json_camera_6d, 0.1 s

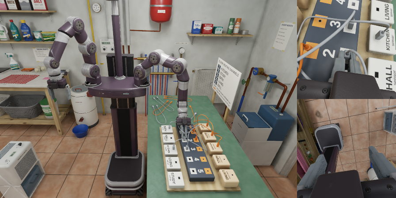R -558 -12 1054, -1 88 48, -100 -1 -1, 94. L 239 251 1108, 1 96 -26, -100 0 -2, 12. Base. Camera 823, 1 -88 -48
{"right": {"position": [-0.558, -0.012, 1.054], "rotation": [0.001, 0.481, -0.876, -1.000, -0.010, -0.007], "gripper": 0.094}, "left": {"position": [0.239, 0.251, 1.108], "rotation": [0.019, -0.265, -0.964, -1.000, 0.000, -0.020], "gripper": 0.012}, "base": [0.000, 0.000, 0.000]}

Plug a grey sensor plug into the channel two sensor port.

{"right": {"position": [-0.558, -0.011, 1.053], "rotation": [0.001, 0.482, -0.876, -1.000, -0.011, -0.007], "gripper": 0.094}, "left": {"position": [0.239, 0.252, 1.109], "rotation": [0.020, -0.264, -0.964, -1.000, 0.000, -0.020], "gripper": 0.027}, "base": [0.000, 0.000, 0.000]}
